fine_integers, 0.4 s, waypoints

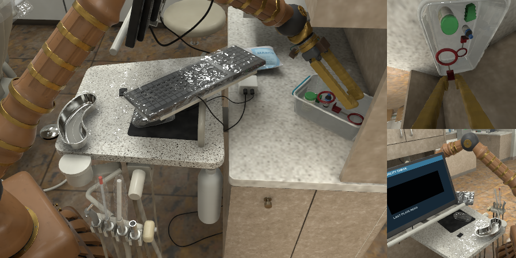R 1056 -467 115, 22 -74 -63, 97 20 11, 22. Camera 73 -823 908, 46 53 -71, 75 -66 -1
105584,-46705,11464,15230,17623,-5913,2241

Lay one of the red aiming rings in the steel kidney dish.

101635,-44755,12744,15979,17881,-5041,47
